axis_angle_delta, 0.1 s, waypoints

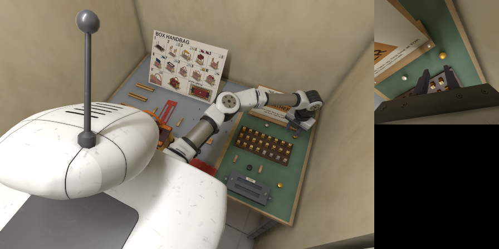R 805 -363 62, -1 0 -100, -34 -94 1, 36. Base. Camera 96 -206 1007, 47 27 -84, 44 -89 -4

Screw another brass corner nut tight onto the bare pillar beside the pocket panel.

position: 1.2 -2.7 -0.9; rotation: 0.03 -0.06 1.00 7.5
base: 0.0 0.0 0.0
